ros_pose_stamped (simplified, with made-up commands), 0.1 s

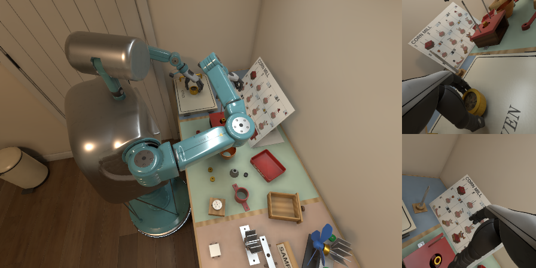R 539 16 1041, 0 0 -100, 100 0 0, 96, tips 15 -12 123, 21 106 124, 4 106 125. L 504 341 833, 0 1 -100, -73 69 1, 65, tips 15 -7 124, 21 -87 125, 4 -87 126. Base. Camera 112 -544 1666, 25 53 -81, 88 -48 -4
right_pose: {position: {x: 0.5394, y: 0.0158, z: 1.0409}, orientation: {x: 0.707, y: 0.707, z: 0.000, w: 0.000}}
right_gripper: {position: 0.0960}
right_thumb: {thumb_x: 0.0150, thumb_y: -0.0120, thumb_z: 0.1231}
right_index: {index_x: 0.0212, index_y: 0.1056, index_z: 0.1243}
right_middle: {middle_x: 0.0040, middle_y: 0.1063, middle_z: 0.1253}
left_pose: {position: {x: 0.5036, y: 0.3405, z: 0.8331}, orientation: {x: -0.396, y: 0.918, z: 0.004, w: 0.000}}
left_gripper: {position: 0.0649}
left_thumb: {thumb_x: 0.0148, thumb_y: -0.0069, thumb_z: 0.1243}
left_index: {index_x: 0.0213, index_y: -0.0866, index_z: 0.1255}
left_middle: {middle_x: 0.0037, middle_y: -0.0870, middle_z: 0.1255}
base: {forward: 0.0000, left: 0.0000, turn_left: 0.000}

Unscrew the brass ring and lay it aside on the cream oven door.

right_pose: {position: {x: 0.5395, y: 0.0159, z: 1.0408}, orientation: {x: 0.707, y: 0.707, z: 0.000, w: 0.000}}
left_pose: {position: {x: 0.5037, y: 0.3391, z: 0.8331}, orientation: {x: -0.243, y: 0.970, z: 0.004, w: 0.001}}
left_gripper: {position: 0.0653}
left_thumb: {thumb_x: 0.0148, thumb_y: -0.0071, thumb_z: 0.1243}
left_index: {index_x: 0.0213, index_y: -0.0877, index_z: 0.1255}
left_middle: {middle_x: 0.0037, middle_y: -0.0872, middle_z: 0.1255}
base: {forward: -0.0001, left: 0.0001, turn_left: 0.000}
